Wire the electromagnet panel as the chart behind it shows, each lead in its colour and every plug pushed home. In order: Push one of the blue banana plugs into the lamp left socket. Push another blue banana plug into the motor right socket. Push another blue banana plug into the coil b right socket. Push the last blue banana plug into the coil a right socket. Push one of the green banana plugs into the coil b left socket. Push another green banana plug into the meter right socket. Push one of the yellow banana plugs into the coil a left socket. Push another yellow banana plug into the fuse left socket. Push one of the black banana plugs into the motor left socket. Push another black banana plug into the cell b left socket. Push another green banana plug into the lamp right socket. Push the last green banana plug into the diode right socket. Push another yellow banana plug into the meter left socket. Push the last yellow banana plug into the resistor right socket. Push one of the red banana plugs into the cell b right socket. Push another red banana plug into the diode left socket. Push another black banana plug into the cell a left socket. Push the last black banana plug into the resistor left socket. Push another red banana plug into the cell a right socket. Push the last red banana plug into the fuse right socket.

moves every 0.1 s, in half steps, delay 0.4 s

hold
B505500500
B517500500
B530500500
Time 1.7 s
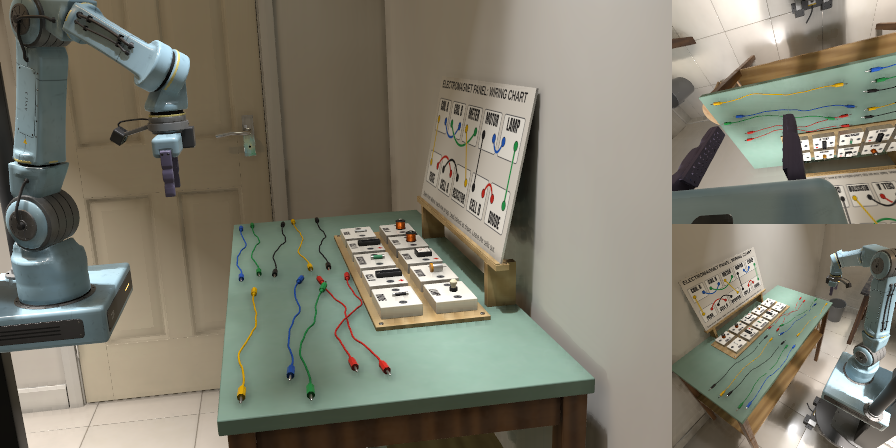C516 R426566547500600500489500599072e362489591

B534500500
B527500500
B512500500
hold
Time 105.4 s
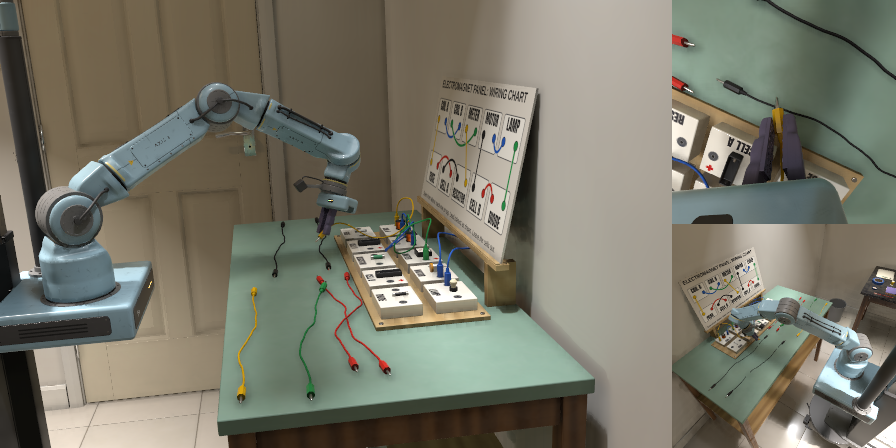C516 R488619653471592474434501575011e430540650

R528488548517520473500
R526488544515520471500
R523492542514520470500
R523494539513520472500
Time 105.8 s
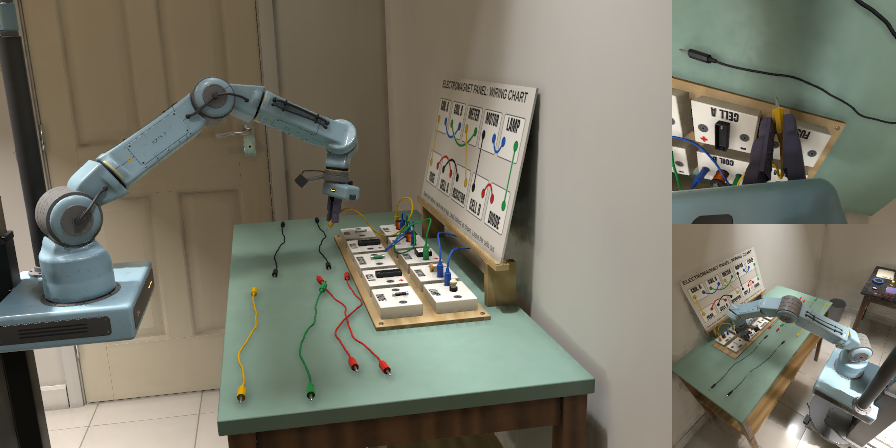C516 R494615663484598489444500583011e428537650

R521494535513520472500
R520498529511520470500
R515500525510518469500
R515502523508518468500
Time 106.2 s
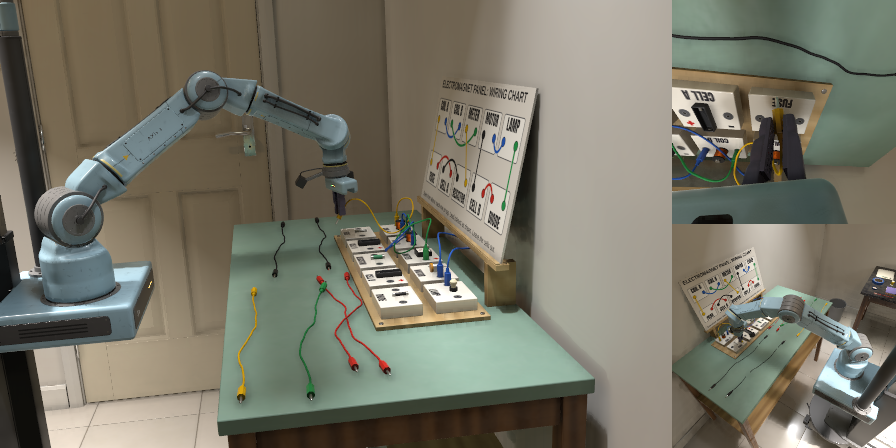C516 R500612674507600503459501591011e424533652

R513504518508520468500
R513506513507520469500
R511506509504516473500
R507508508502512476500
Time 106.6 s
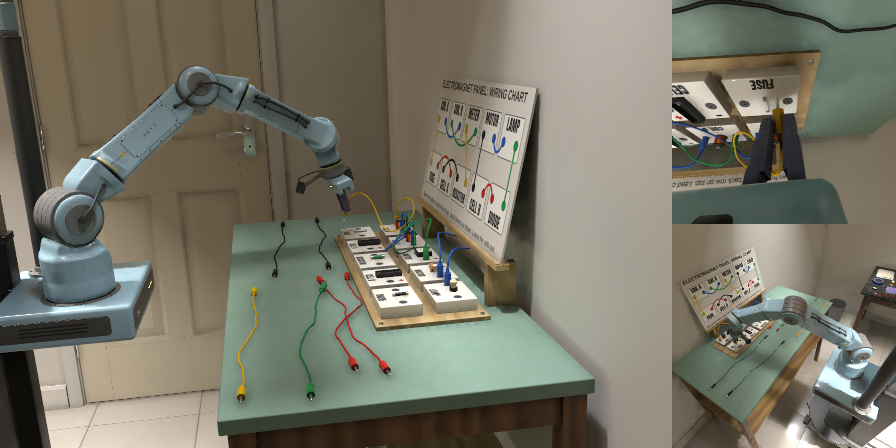C516 R504612681530595508473500596011e418530656

R506512505501508483500
R507516503502504488500
R507514501
R503512503
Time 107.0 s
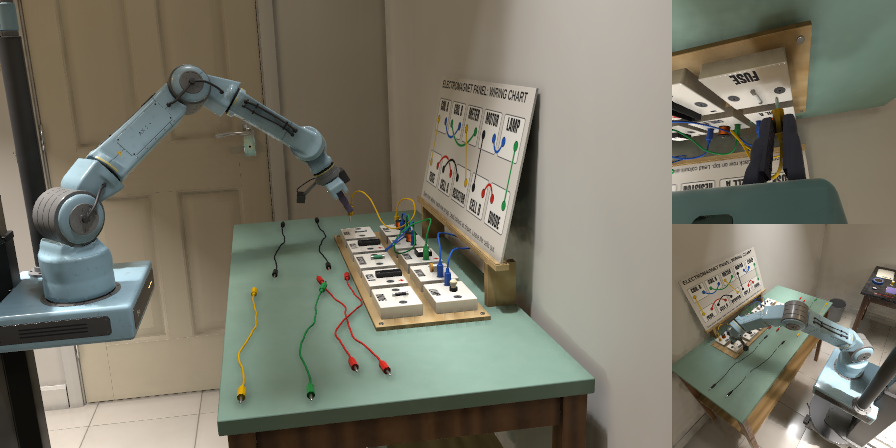C516 R507613683550586507485500599011e412530662

R502506501
hold
hold
hold
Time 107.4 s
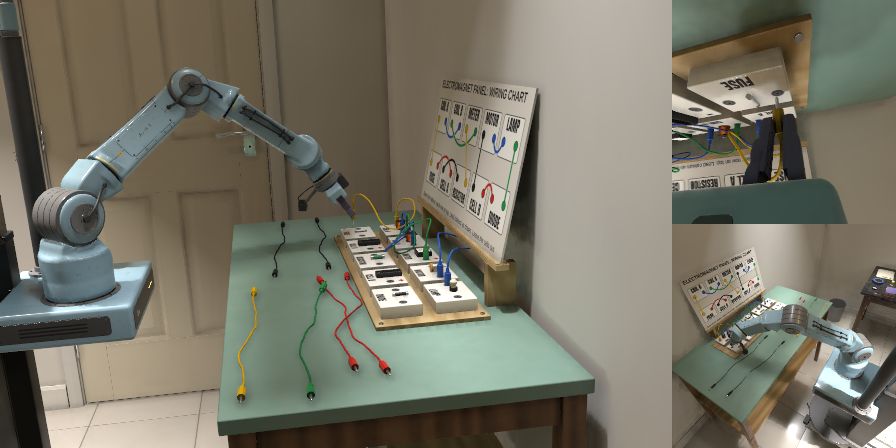C516 R508616684557582507488500599011e411532665

hold
R507500501
R514502501
R516506500
R511506499
R506506499
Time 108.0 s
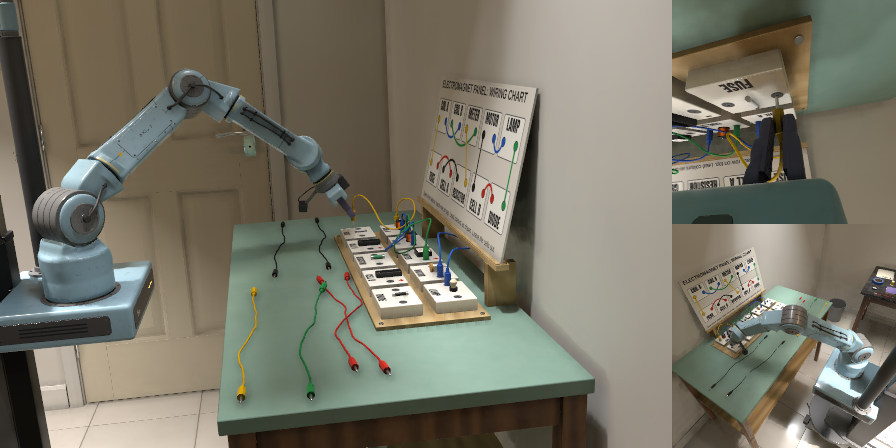C516 R508616684557582507488500599011e411532665

R503508500
R500510500
R500510500
R500510500
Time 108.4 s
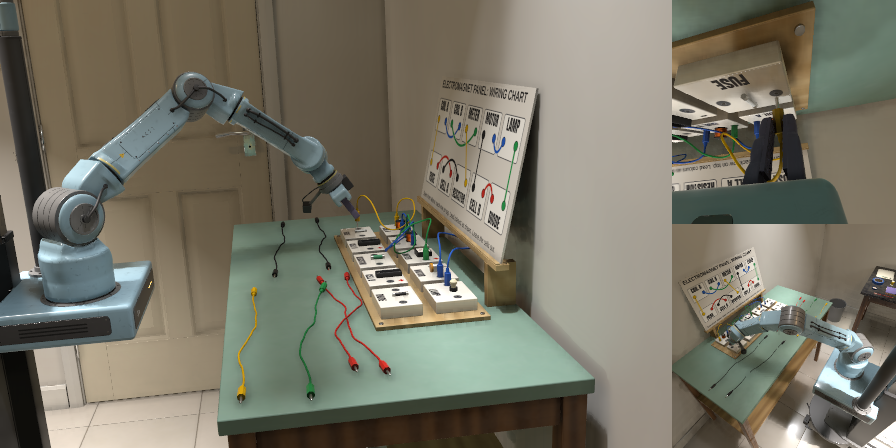C516 R511617684557582507488500599011e413534665

R500508500
R501508498
hold
hold
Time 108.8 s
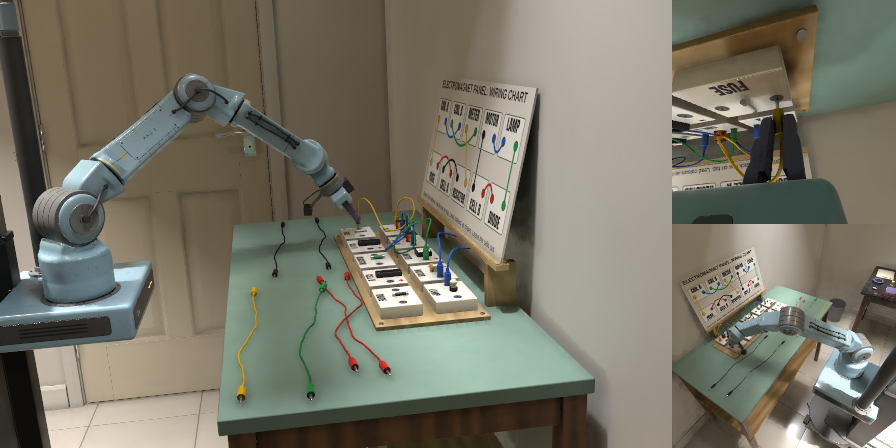C516 R511619684557582507488500599011e414535666

hold
R500514500
R500526500
R501532498
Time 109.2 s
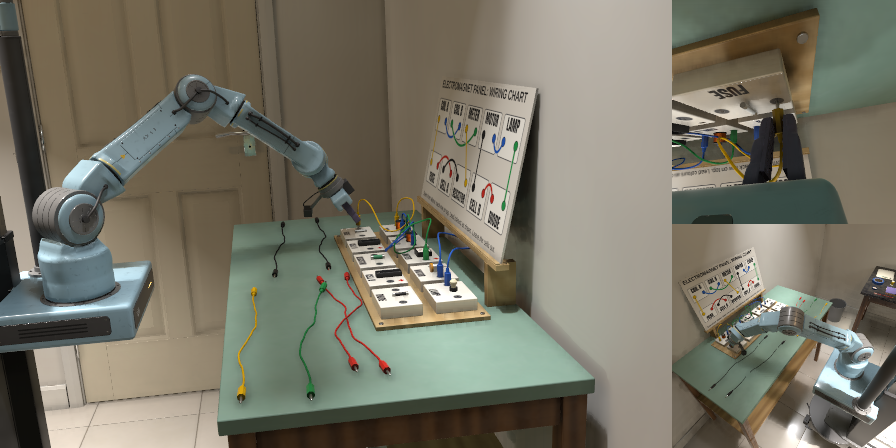C516 R511620684557582507488500599011e414536666

R501534498
R501534498
R501528498
hold
R501526498
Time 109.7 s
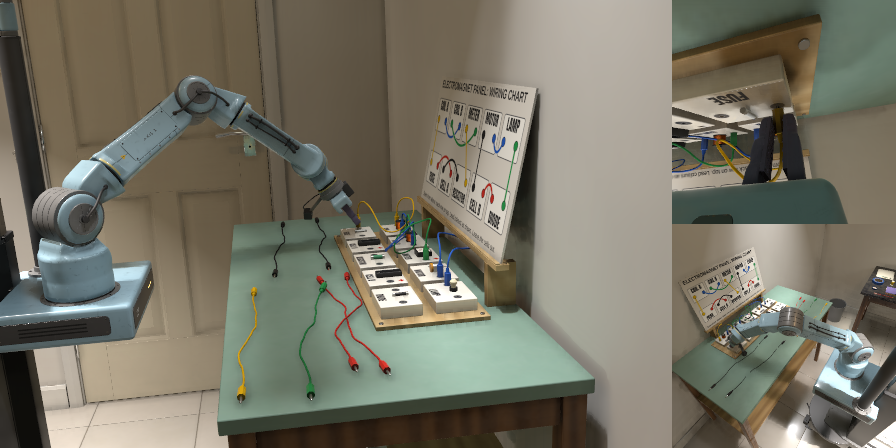C516 R511621684558581507488500599011e415537666

R501516498
R501506498
R501502498
hold
hold
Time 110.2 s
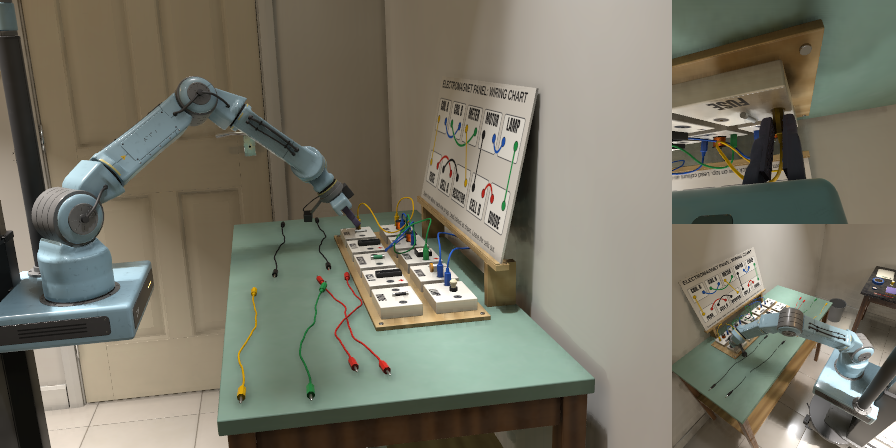C516 R511622684558581507488500599011e415537666

R501502498500502500510
R500502500500502500505
hold
R501502498
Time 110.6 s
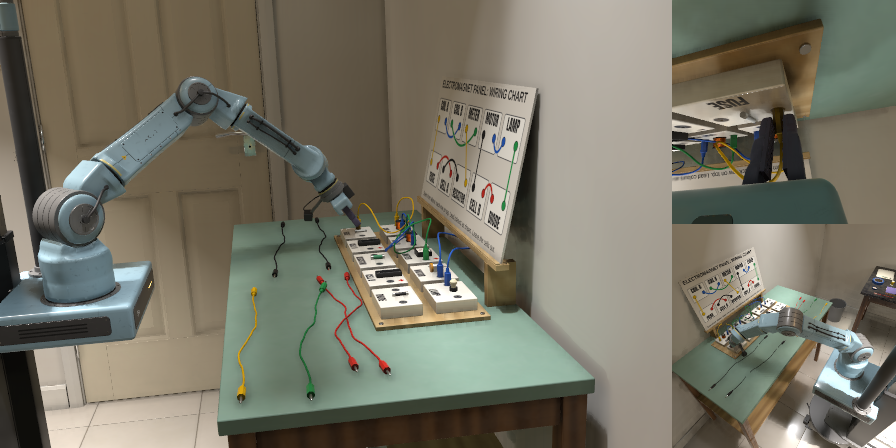C516 R511622684557582507488500599011e415537666

hold
hold
R490486500499500502500
R479470501498500506500
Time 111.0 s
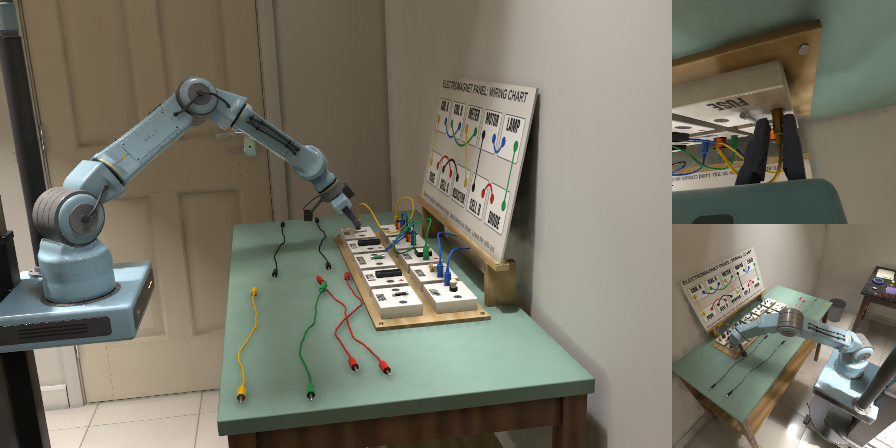C516 R511623684557582506489500599016e415537666

R472456500499500514500e478474498
R470456502498500524500e485480496
R471456505498506532500
R473456504496516533505
R478462505499524530500
